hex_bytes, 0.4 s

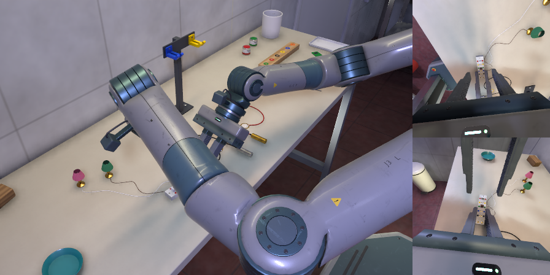R -36 634 626, -51 70 -50, -70 0 71, 24. L -66 578 596, 21 95 24, -73 -2 68, 64. Camera 654, 0 63 77, 100 0 0

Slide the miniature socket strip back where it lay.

7F87FD7FC800800800FFB86580485A82F92784080F
